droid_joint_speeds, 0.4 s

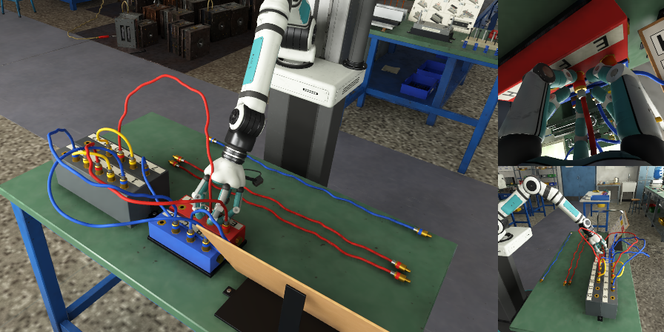R joints -18 45 91 -42 16 50, 760 179 85, 54 -2 -84, 84 11 53, 34, tips 0 -23 146, 24 -8 147, 14 20 147, -16 22 147, -23 -8 147. Torso joints 703. Base. Camera 1390 679 798, -70 -44 -57, -57 82 6

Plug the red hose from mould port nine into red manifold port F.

[0.01, -0.06, -0.01, 0.30, 0.08, -0.31, 0.73, 0.000, -0.021, 0.003, 0.012, -0.002, 0.000, 0.008, 0.011, 0.000, -0.005, 0.008, 0.001, -0.012, -0.005, 0.000, 0.000, 0.000, 0.000, 0.000]
